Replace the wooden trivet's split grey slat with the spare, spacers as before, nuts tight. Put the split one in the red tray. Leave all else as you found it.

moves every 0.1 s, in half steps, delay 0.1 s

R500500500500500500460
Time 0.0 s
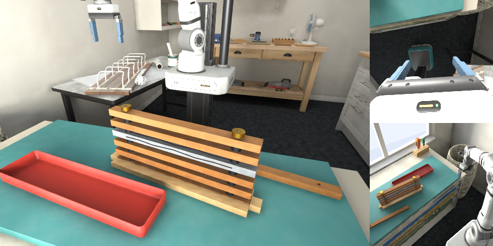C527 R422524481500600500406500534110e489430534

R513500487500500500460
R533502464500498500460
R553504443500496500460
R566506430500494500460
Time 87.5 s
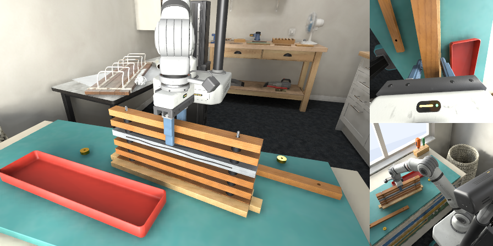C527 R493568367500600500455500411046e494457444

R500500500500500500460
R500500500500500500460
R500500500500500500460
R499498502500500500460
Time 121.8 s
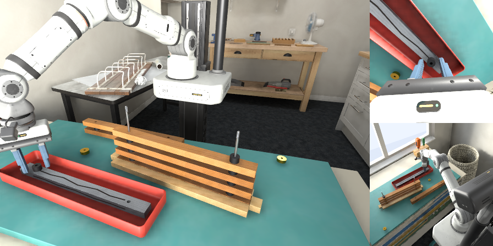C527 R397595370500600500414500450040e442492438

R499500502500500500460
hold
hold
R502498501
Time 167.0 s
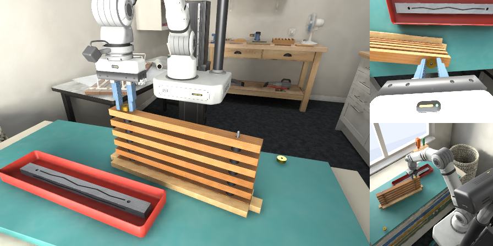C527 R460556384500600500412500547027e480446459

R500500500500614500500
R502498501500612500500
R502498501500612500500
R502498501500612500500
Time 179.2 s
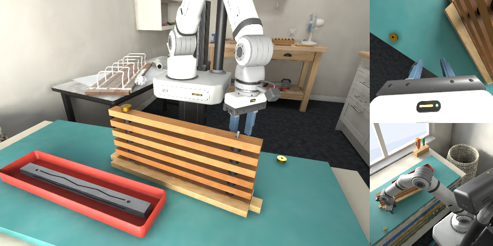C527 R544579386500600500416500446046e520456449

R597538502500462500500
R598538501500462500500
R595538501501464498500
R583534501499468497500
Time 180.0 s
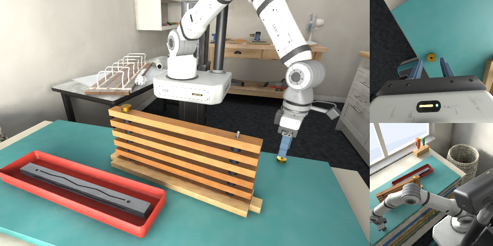C527 R574591387499600500444500417046e538470445

R500500500498500499500
hold
hold
R498520499
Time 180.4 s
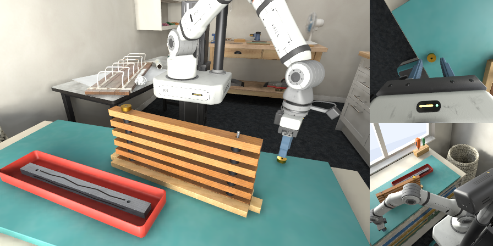C527 R574591387500600500444500417046e538470445

R500538500
R500542500
R500532500
R500518500
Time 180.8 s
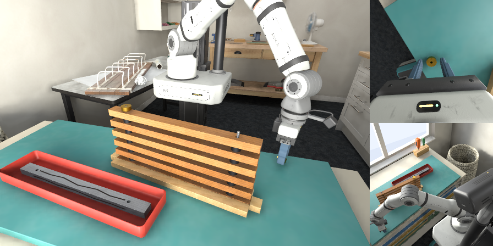C527 R574599387500600500444500417046e540474443

R500506500
hold
R500500500500500500460
R500500500500500500460
R500500500500500500460
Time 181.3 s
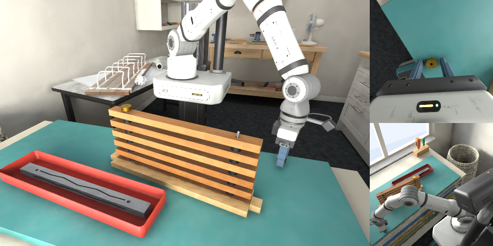C527 R574600387500600500444500417046e540475443

R500498500500500500460
R500500500500500500466
hold
hold
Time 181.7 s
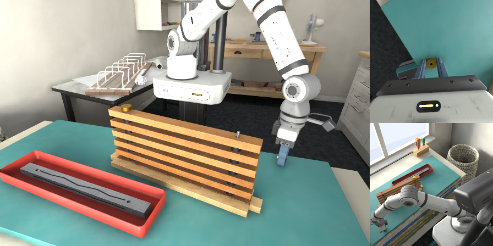C527 R574600387500600500444500417027e540475442

hold
R500494500
R500484500500498500500
R495460497500486500500
R486438492500474500500
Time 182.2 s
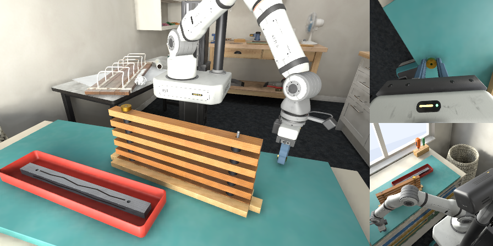C527 R574598387500600500445500416027e540474443

R470430480500466500500
R456436469502464501500
R449440460502464501500
R446442458500464500500
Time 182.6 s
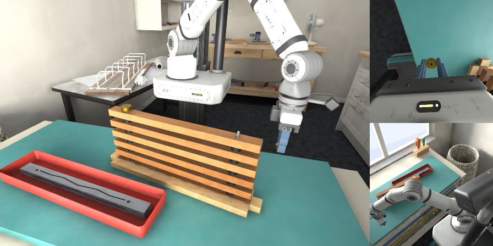C527 R566582380500600500471500404027e532466445

R443442459500464500500
R443442459500464500500
R444442457500462500500
R443442459500462500500
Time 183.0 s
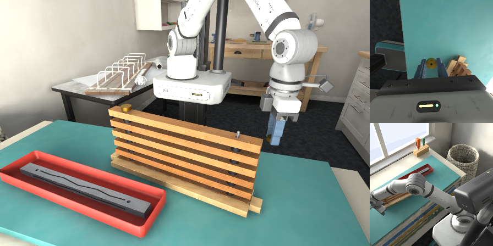C527 R555571372500600500494500400027e526463445

R443442459499464502500
R443442459499464502500
R444442457500464500500
R443442459500464500500
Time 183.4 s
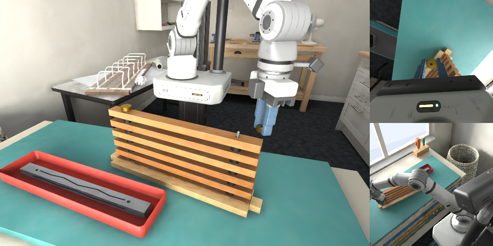C527 R543559363500600500522500402027e518461444

R443442459500464500500
R445444460500464500500
R450460463500464500500
R460480469499464502500
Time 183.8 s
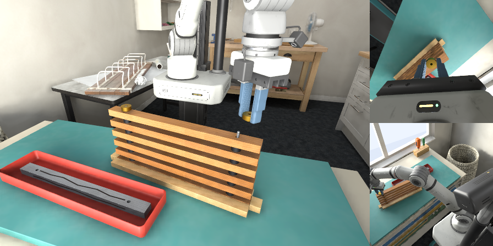C527 R531547354501600500547500412027e512462442

R476512481499470502500
R489532491500476500500
R497528498
R500510500500496500500
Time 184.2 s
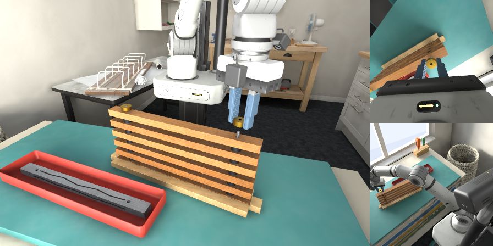C527 R527550350500600500565500424027e510465438

hold
hold
R500508500
R500518500
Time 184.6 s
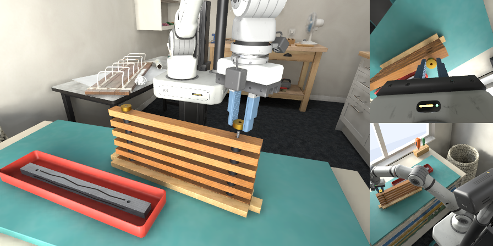C527 R527551350500600500565500424027e510465438

R500522500
R500520500
R499512502
hold
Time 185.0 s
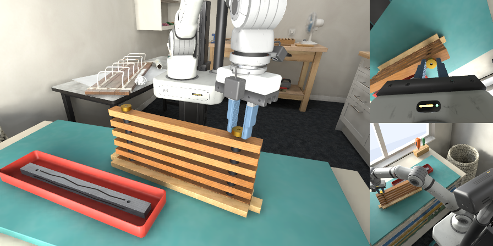C527 R527555350500600500565500424027e510467437

hold
R499502502500546500500
R499502502500592500500
R499502502500612500500
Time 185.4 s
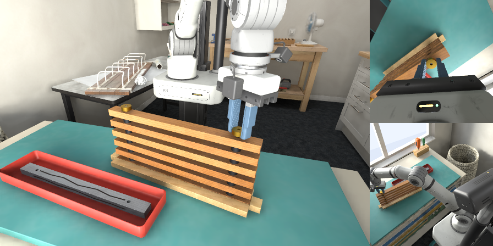C527 R527555350500600500537500407027e510466437

R499502502500614500500
R497502501500614500500
R497502501500614500500
R499502502500614500500
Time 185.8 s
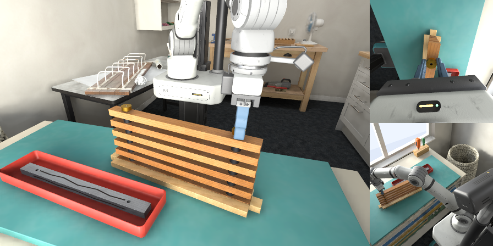C527 R527555350500600500466500406027e510466437

R499502502500614500500
R499502502500614500500
R499502502500614500500
R499502502500614500500
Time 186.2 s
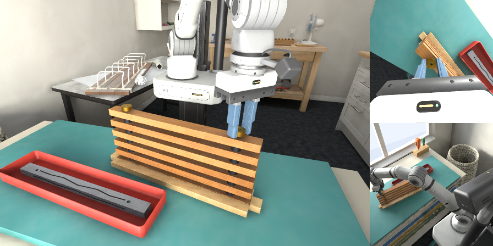C527 R527555350500600500407500463027e510467437

R499502502500612500500
R499502502500612500500
R499502502500612500500
R501502503500614500500
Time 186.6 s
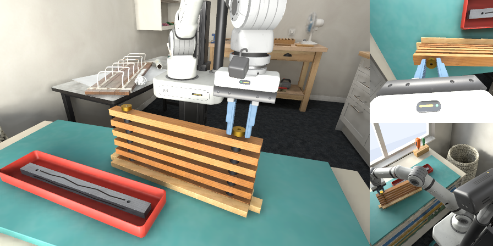C527 R527555350500600500410500544027e510466437

R502502501500614500500
R502502501500612500500
R502502501500612500500
R502502501500612500500
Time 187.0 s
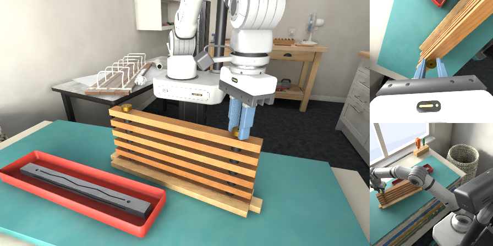C527 R526555350500600500472500596027e510466437

R502502501500612500500
R503502499500614500500
R503502499500614500500
R503502499500612500500
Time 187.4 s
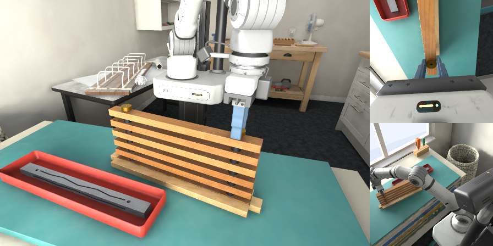C527 R526555350500600500562500579026e510467437

R503502499498604499510
R503500499498566499500
R501500498500524500500
R501498498500504500500
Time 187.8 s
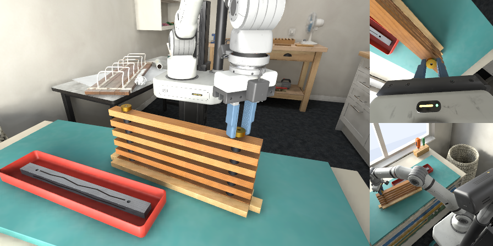C527 R526555350500600500592500540026e510466437

R500498500500492500500
R500498500500454500500
R500500500500412500500
R500500500500390500500
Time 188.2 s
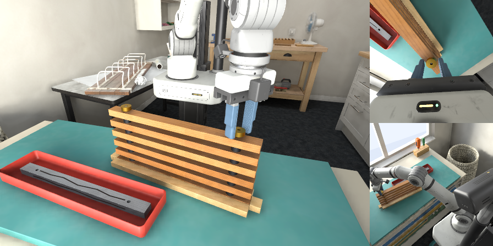C527 R527555350500600500581500559036e510467437

R500500500500388500500
R500498500500388500500
R500500500500386500500
R500500500500386500500
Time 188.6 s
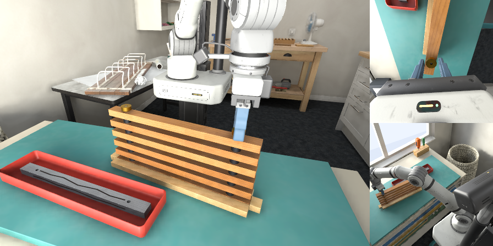C527 R527555350500600500500500600036e510467437

R499500502500388500500
R499498502500388500500
R500498500500388500500
R500500500502388501500
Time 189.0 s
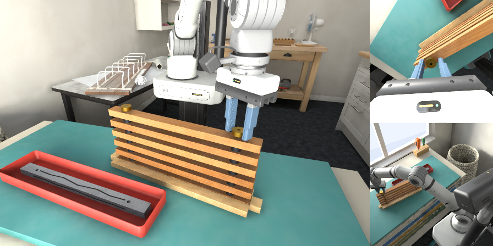C527 R526555350500600500433500574036e510466437

R500500500502388501500
R502500501500388500500
R502500501500386500500
R500500500500386500500
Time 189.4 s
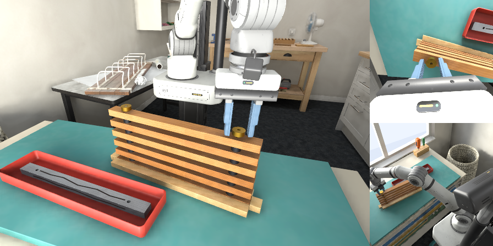C527 R527555350500600500400500501036e510466437

R500500500500388500500
R499500502500388500500
R499498502502388501500
R500498500502388501500
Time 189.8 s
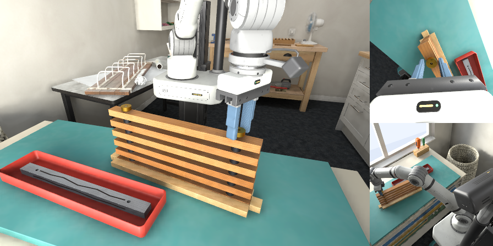C527 R526555350500600500441500420036e510467437

R501500498500388500500
R500500500500386500500
R499500502500386500500
R500500500500388500500
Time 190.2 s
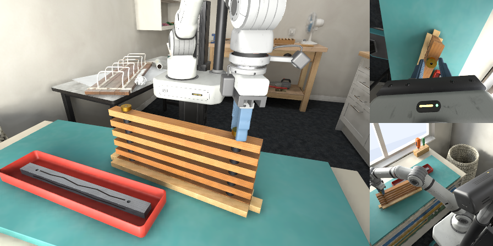C527 R527555350500600500510500401036e510467437

R500500500500388500500
R500498500500388500500
R500498500500388500500
R500500500500388500500
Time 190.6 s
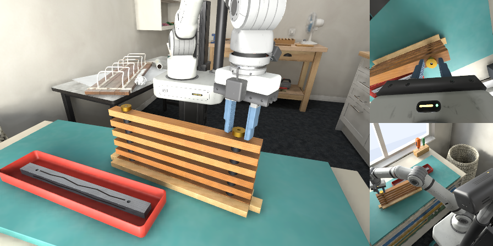C527 R527555350500600500580500440036e510467437

R500500500500394500500
R501500503500434500500
R499498502500476500500
R500500500
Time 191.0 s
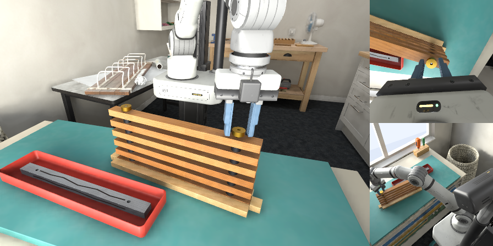C527 R527555350500600500600500497036e510467437

R500500500500500500464
hold
R500500500
hold
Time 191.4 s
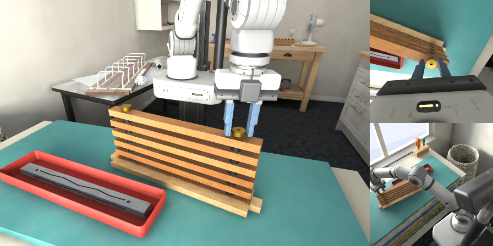C527 R527555350500600500600500497030e510467437

hold
hold
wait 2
R500500500500546500500
R500500500500592500500
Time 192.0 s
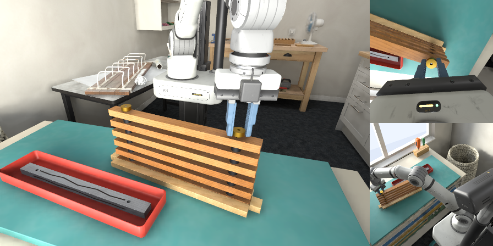C527 R527555350500600500600500494027e510467437

R500500500500612500500
R500500500500612500500
R500500500500612500500
R499500502498614499500
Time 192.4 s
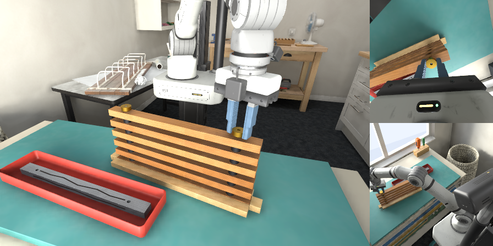C527 R527555350500600500564500423027e510467437

R499500502497614501500
R497500501500612500500
R497500501500612500500
R497500501500614500500
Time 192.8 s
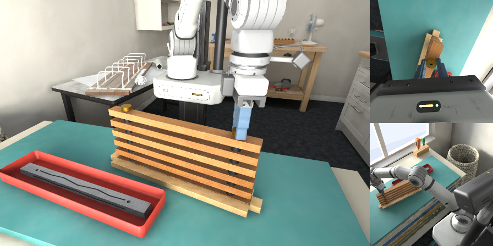C527 R527555350500600500486500401027e510467437

R499500502499614502500
R497500501500612500500
R497500501500612500500
R499500502500612500500
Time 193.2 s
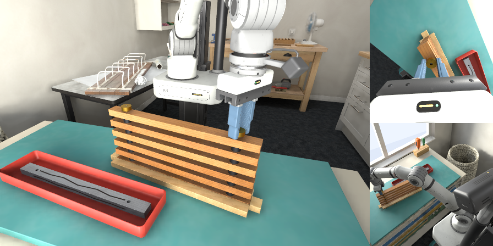C527 R527555350501600500417500444027e510467437

R499500502500612500500
R499500502500614500500
R499500502500614500500
R499500502500612500500
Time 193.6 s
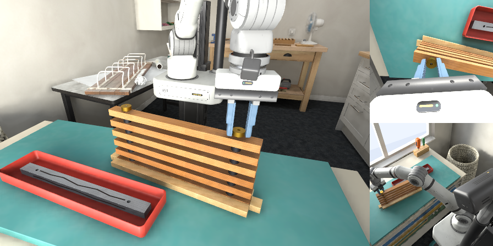C527 R527555350500600500403500525027e510467437

R499500502500612500500
R499500502500612500500
R502500501500612500500
R502500501500614500500
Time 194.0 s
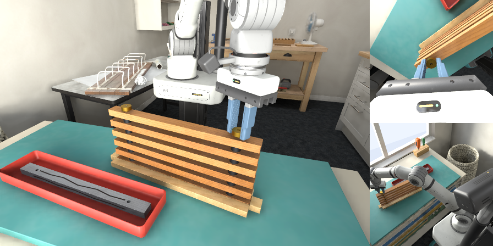C527 R526555350500600500453500588027e510466437

R502500501500614500500
R502500501500612500500
R502500501500612500500
R502500501500612500500
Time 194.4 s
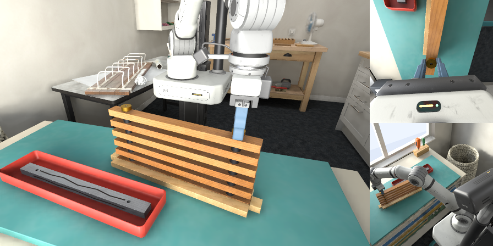C527 R526555350500600500534500594027e510467437

R500500500500612500500
R500500500500606500510
R500500500500568500500
hold
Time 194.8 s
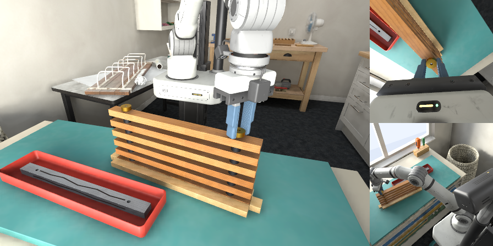C527 R526555350500600500591500541028e510467437

hold
hold
hold
R500498500500492500500
R500498500500454500500
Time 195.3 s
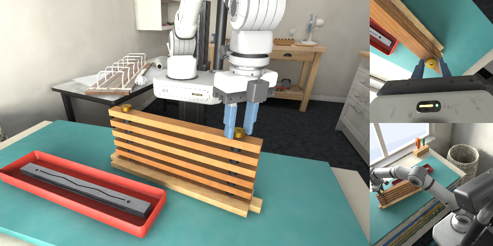C527 R526555350500600500592500539037e510467437

R500500500500412500500
R500500500500392500500
R500500500500388500500
R500500500500388500500
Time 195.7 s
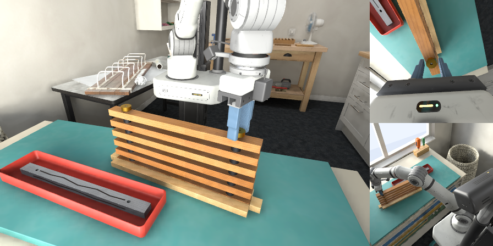C527 R526555350500600500559500581037e510467437

R502500501500388500500
R502498501500388500500
R500498500500386500500
R499500502502386501500
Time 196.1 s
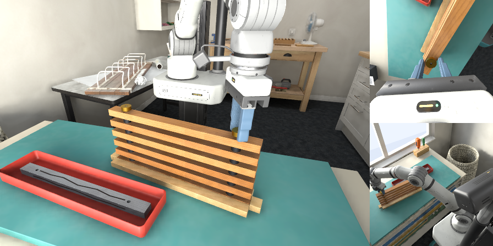C527 R527555350500600500480500598037e510467437

R499500502502388501500
R500500500500388500500
R500498500500388500500
R500500500500388500500
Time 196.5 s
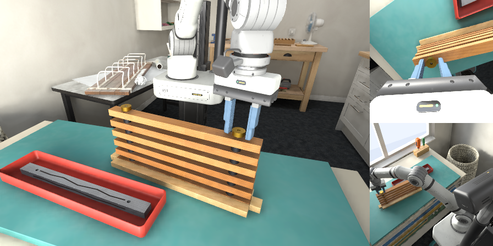C527 R527555350500600500414500550037e510467437

R500500500500388500500
R500500500502386501500
R500498500502386501500
R500500500500388500500
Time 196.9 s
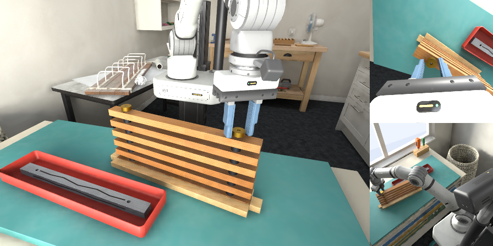C527 R527555350500600500409500459037e510467437

R499500502500388500500
R499498502500388500500
R502500501500388500500
R500500500500388500500
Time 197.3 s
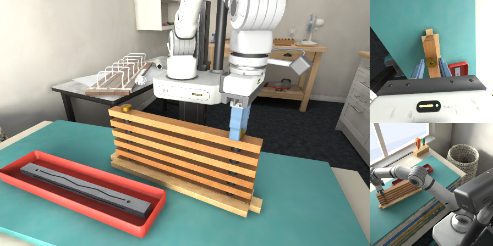C527 R526555350500600500459500409037e510467437

R500500500500386500500
R500500500500386500500
R500500500500388500500
R500498500500388500500
